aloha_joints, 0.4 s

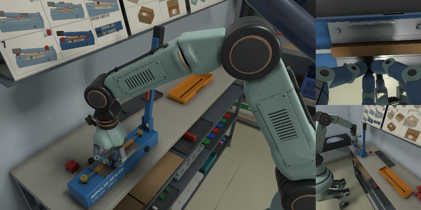R joints -20 16 95 -4 59 145, 449 162 930, 0 0 -100, -55 -84 0, 9, tips 0 -11 144, 12 6 145, -11 7 145. Torso joints 165. Base. Camera 51 498 1489, 47 -68 -57, -82 -58 1
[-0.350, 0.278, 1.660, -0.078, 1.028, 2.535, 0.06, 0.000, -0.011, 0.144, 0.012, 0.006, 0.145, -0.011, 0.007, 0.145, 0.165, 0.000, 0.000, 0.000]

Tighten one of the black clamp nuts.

[-0.350, 0.281, 1.660, -0.076, 1.026, 2.839, 0.00, 0.000, -0.006, 0.141, 0.002, 0.001, 0.139, -0.001, 0.001, 0.139, 0.165, 0.000, 0.000, 0.000]
